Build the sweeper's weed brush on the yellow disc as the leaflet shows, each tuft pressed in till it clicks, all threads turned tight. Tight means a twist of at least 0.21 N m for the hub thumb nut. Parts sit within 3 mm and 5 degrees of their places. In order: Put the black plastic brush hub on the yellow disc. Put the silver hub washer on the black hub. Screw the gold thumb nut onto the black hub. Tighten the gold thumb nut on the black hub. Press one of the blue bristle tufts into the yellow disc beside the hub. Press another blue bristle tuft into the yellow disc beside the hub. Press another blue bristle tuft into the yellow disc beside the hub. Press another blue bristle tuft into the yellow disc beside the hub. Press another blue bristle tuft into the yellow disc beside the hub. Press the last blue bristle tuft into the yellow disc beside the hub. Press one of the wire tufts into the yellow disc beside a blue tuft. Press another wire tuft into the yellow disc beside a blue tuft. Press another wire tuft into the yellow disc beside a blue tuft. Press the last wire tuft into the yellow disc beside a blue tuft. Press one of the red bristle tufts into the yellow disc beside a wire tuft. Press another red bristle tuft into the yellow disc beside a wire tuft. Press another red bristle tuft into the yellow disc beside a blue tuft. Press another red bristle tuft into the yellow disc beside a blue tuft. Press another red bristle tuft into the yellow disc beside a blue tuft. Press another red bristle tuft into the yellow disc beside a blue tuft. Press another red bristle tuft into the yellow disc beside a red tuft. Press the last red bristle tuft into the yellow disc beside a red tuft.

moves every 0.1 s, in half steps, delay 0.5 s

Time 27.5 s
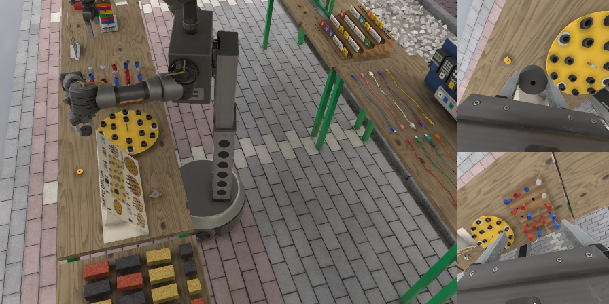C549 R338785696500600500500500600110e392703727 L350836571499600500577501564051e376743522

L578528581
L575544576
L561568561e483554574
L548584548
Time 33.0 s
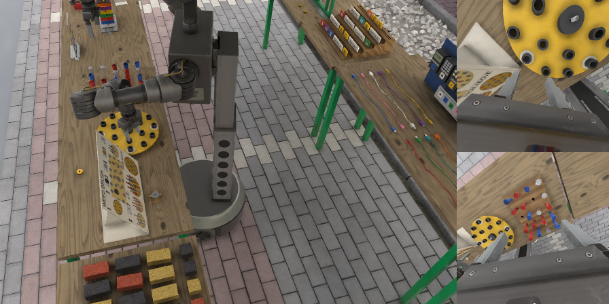C549 R338785696500600500500500600110e392703727 L399852570500600500560500580054e377758518

L546522403499460498500e601530367
L556524393500458500500e641548344
L557526391500458500500e674554345
L555524395500456500500e705550364
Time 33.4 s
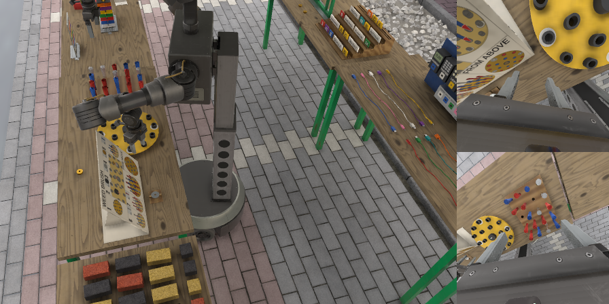C549 R338784696500600500500500600110e392703727 L407856556500600500548500588054e381749512

L551522400500456500500e717538391
L553522399498456501500e716526423
L548526407498456501500e681512454
L536530428500458500500e616504482
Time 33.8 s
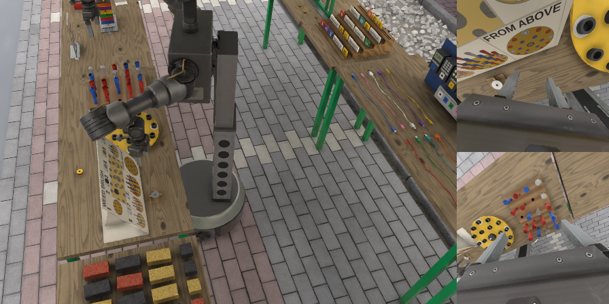C549 R338785696500600500500500600110e392703727 L415860538500600500524500597054e406756484

L518530456500464500500e556502496
L506524482e512504500
L501516497497492499500e498506501
L499508503
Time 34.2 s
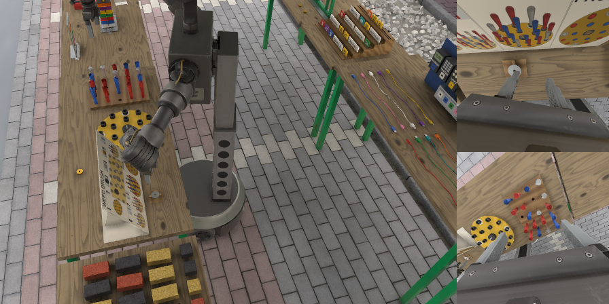C549 R338785696500600500500500600110e392703727 L425864517500600500494500600054e446762467

L501504502500500500500
hold
hold
hold
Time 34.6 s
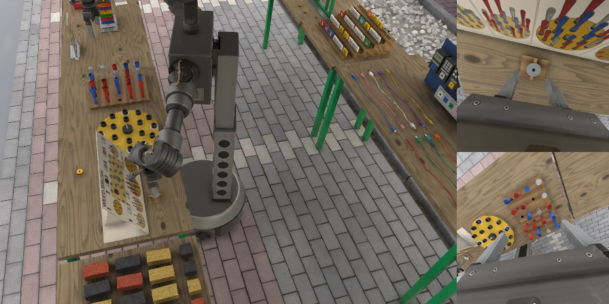C549 R338784696500600500500500600110e392703727 L429870509500600500475500597054e453763466

hold
hold
hold
L502522503
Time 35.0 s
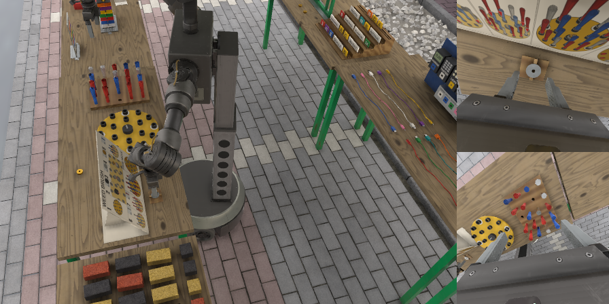C549 R338784696500600500500500600110e392703727 L429871510500600500474500597054e453763466

L503542505
L502550503
L501544502
L500534500
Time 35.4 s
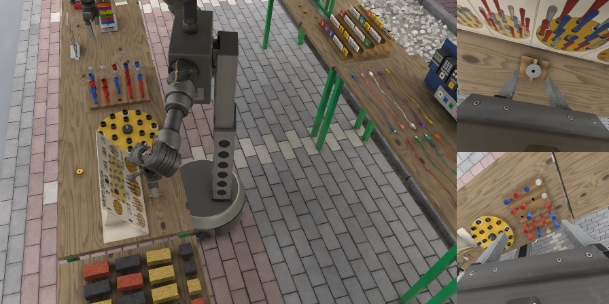C549 R338785696500600500500500600110e392703727 L429871510500600500474500597054e453763466

L500522500
L500510500
hold
hold
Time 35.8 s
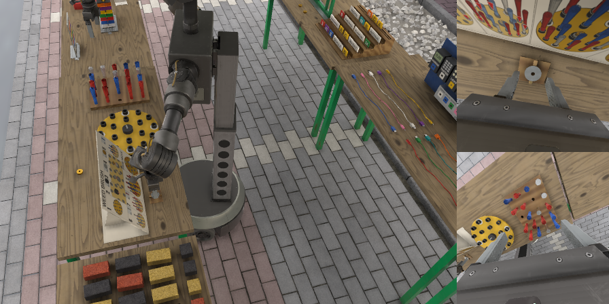C549 R338784696500600500500500600110e392703727 L429877510500600500474500597054e449766467

L500500500500500500468
hold
hold
hold
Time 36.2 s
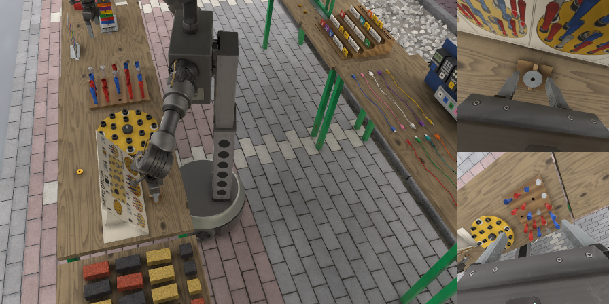C549 R338784696500600500500500600110e392703727 L429882510500600500474500597054e446768468

hold
hold
L499470506500510500500
L497442514500520500500
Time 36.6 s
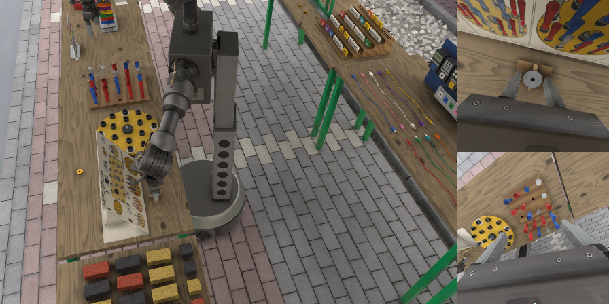C549 R338785696500600500500500600110e392703727 L429882510500600500474500597037e446768468

L489436540500526500500
L481452568500530500500
L472468588500536500500
L469478594499540498500
L466482594499542498500
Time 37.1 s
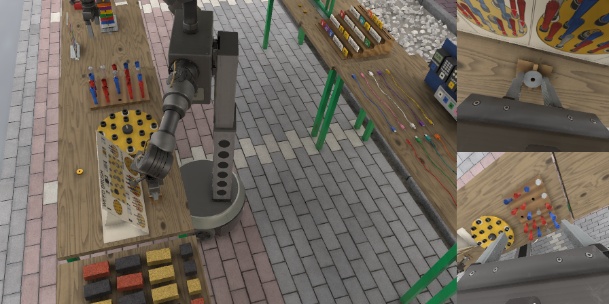C549 R338785696500600500500500600110e392703727 L429879511500600500478500598037e448766467

L468482593500542500500
L469482587500540500500e357520588
L474484587500540500500e342488610
L470484584500540500500e334450638
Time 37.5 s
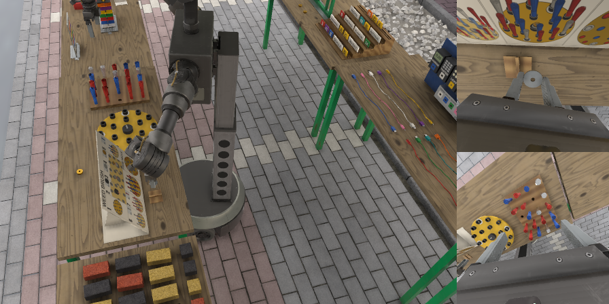C549 R339784696500600500500500600110e392703727 L425870524500600500500500600037e431770472

L464482583500540500500e356440648
L459480586499540498500e391458636
L459482589499536498500e422476621
L456482588500530500500e438474609
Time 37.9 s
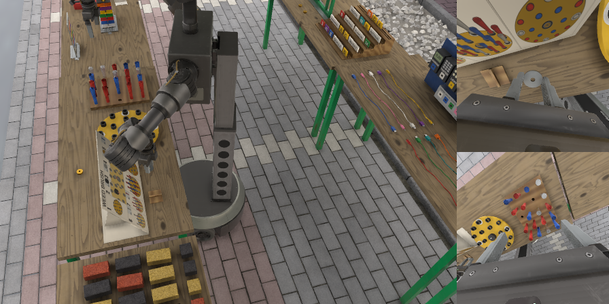C549 R338784696500600500500500600110e392703727 L419867542500600500528500596037e402774489

L455482587501522502500e451470599
L453482583503514501500e467466584
L451482584502510499500e475468577
L447480582e482468570
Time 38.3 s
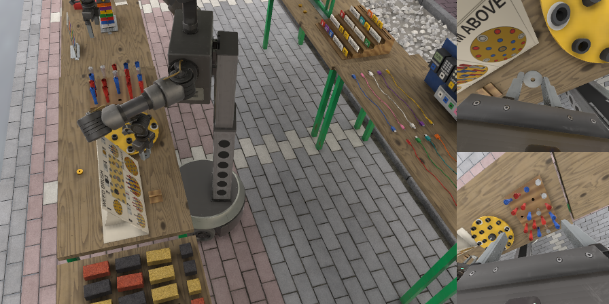C549 R338785696500600500500500600110e392703727 L412863559500600500553500585037e378765517

L446480580500500500500
L443480580501504502500
L443484580501512502500
L443488580500520500500
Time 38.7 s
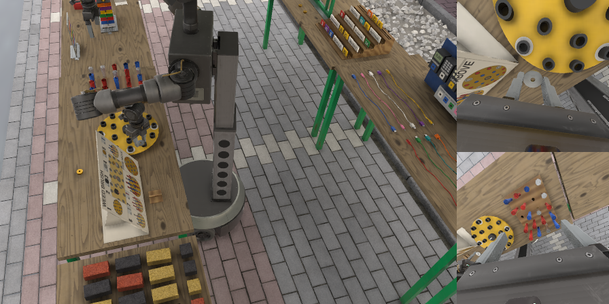C549 R338784696500600500500500600110e392703727 L403860576500600500564500577037e371759535

L444494577500524500500
L456510558500520500500
L473528533
L490534511
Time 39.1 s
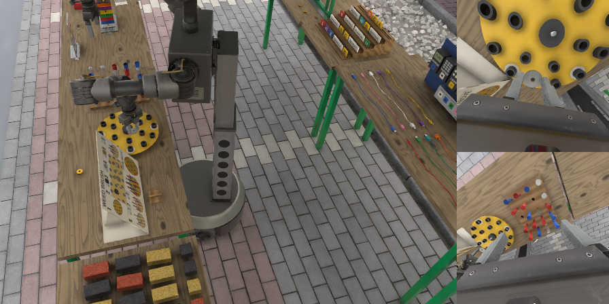C549 R338785696500600500500500600110e392703727 L394856590500600500566500575037e369755545

L498526501
L502512499501500502500
L502506499
hold
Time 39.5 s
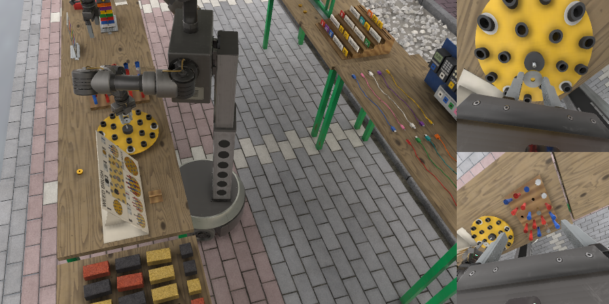C549 R338785696500600500500500600110e392703727 L383856606501600499576500565037e367755557

hold
hold
hold
L502506499
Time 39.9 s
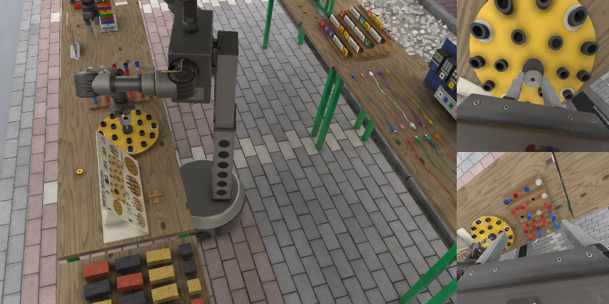C549 R338785696500600500500500600110e392703727 L382861606500600500576500564037e367758558

L502512499
L500514500
L498512501
L500512500
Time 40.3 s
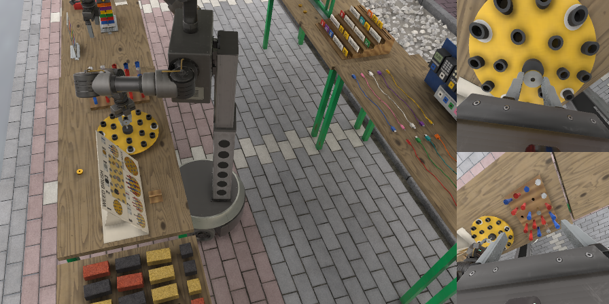C549 R338785696500600500500500600110e392703727 L382861606500600500576500564037e367758558

L503512501e500504507
hold
hold
hold
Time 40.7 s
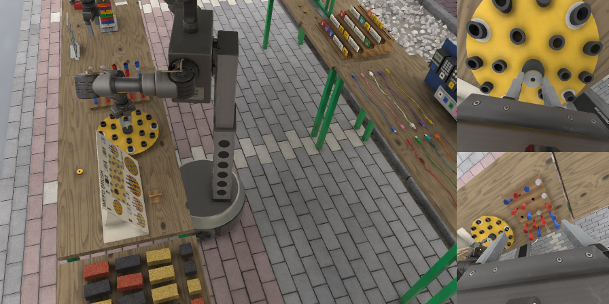C549 R338785696500600500500500600110e392703727 L382863606500600500576500564037e367760558

hold
L499514498
L499528498
L499528498
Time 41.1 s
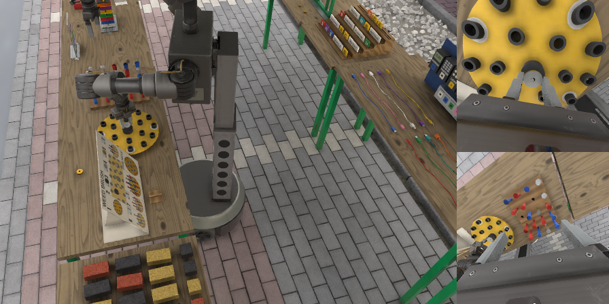C549 R338785696500600500500500600110e392703727 L382865606500600500576500564037e367761559

L500516500
L500506500
hold
hold
hold
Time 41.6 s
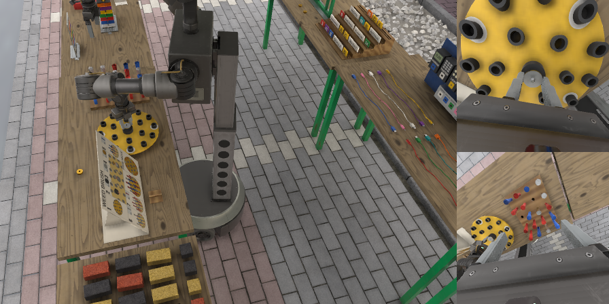C549 R338785696500600500500500600110e392703727 L382868606500600500576500564037e368764558

hold
L500500500500500500517
hold
hold
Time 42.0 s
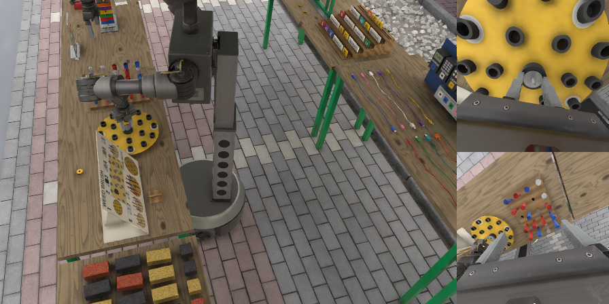C549 R338785696500600500500500600110e392703727 L382870606500600500577500564037e368765558

hold
hold
hold
L497460499500502500492
L495418496
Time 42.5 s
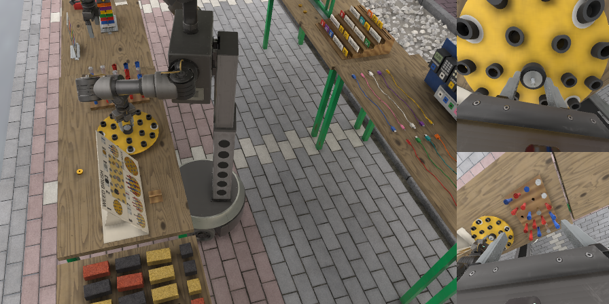C549 R338785696500600500500500600110e392703727 L382870606500600500577500564054e368765558

L483388487500502500500e500402477
L473388475500502500500e505398459
L454396460e513406445
L439410446499504498500
L427430435
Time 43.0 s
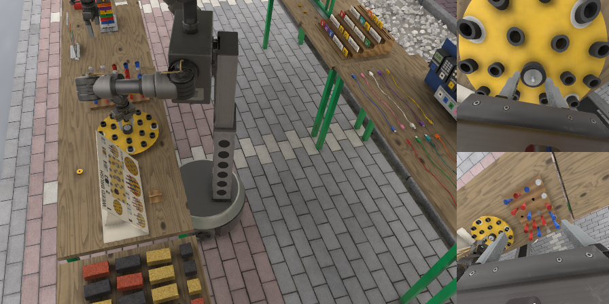C549 R338785696500600500500500600110e392703727 L381862606500600500577500564046e367759557

L420446425
L418464417500502500500
L418474410e524476433
L424488404500504500500
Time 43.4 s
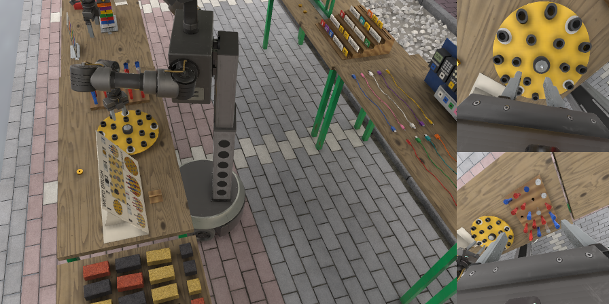C549 R338785696500600500500500600110e392704727 L373842599500600500578500563046e369741547

L426496400
L433510396
L437522395498502501500
L447540399
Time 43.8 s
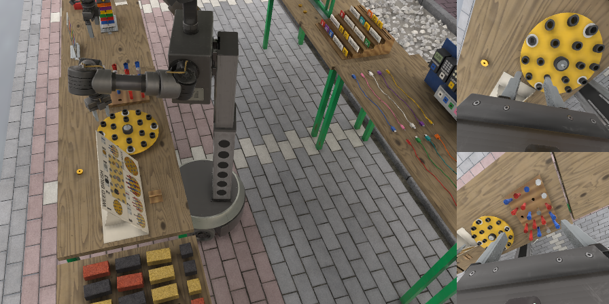C549 R338785696500600500500500600110e392703727 L357834584500600500579500561046e374734533

L453558405499504503500e507552465
L463578417
L472596432
L482610455500502500500
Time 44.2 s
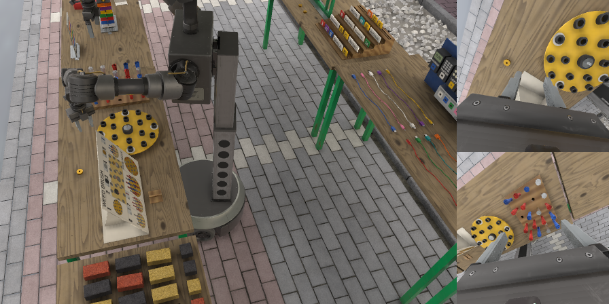C549 R338785696500600500500500600110e392703727 L343835563501600500580499560046e378736522

L489616471e493594507
L495604489
L499582498499502503500
L499552503
